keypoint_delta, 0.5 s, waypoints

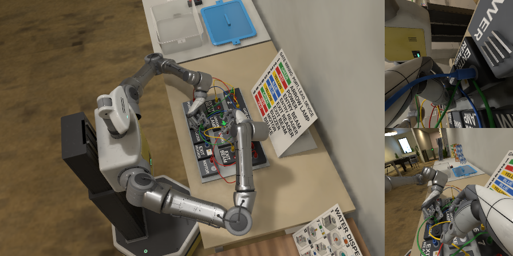R -40 1368 916, -70 71 12, 17 0 98, 17, tips 16 27 122, 17 75 124, 7 47 80, -11 43 72. L -143 1520 1002, 39 64 -66, 85 3 53, 0, tips 18 -38 123, 19 -62 124, 7 -48 68, -11 -47 60. Base. Camera 2399, -10 83 55, 99 13 0

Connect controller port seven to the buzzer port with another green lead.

R500500500499500495500500504t500500500i500500500m500500500r500500500 L500510498503501503496500499t503475488i505522486m500499499r500501500 B500500500
